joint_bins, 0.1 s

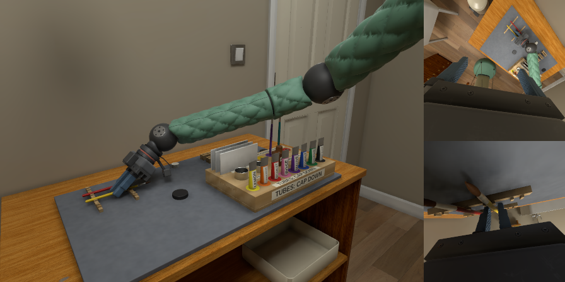R joints 44 38 -63 73 103 -37 119, 905 -197 30, 36 70 -62, -89 45 0, 17. L joints 106 20 -90 83 -76 97 -117, 840 -36 625, 0 0 -100, 0 -100 0, 110. Torso joints 873. Camera 327 302 403, 44 -84 -31, -89 -45 -3

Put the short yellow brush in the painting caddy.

128 128 128 128 128 129 128 23 128 128 128 128 128 128 128 255 128
